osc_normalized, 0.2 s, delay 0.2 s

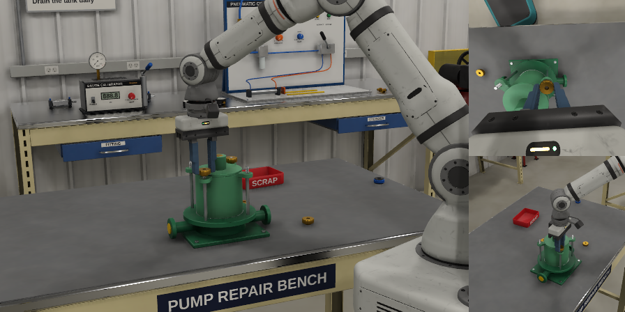R 600 188 178, 1 -1 -100, 28 96 -1, 28. Camera -557 1069 544, 74 -63 -23, -65 -76 -2

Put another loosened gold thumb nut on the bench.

[0.000, -0.006, 0.000, 0.002, 0.005, 0.017, 0.67]
